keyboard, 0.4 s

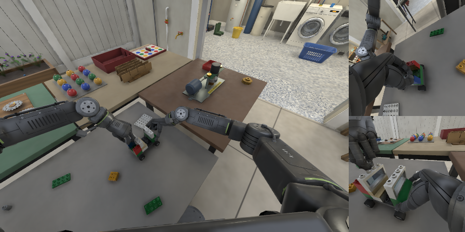R -117 531 338, -46 71 -53, -75 1 66, 40, tips 12 3 105, 13 74 106, 5 38 53, -8 35 48, -18 34 44. L -206 476 269, 1 100 0, -98 0 20, 8, tips 13 -28 104, 19 -46 105, 5 -49 105, -8 -36 47, -18 -35 43. Base. Head -4 49. Camera 1343, 0 75 66, 100 0 0

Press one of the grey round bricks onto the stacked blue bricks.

R> x15 index -1 -1 -1 little 0 1 -1 L> f2 x8
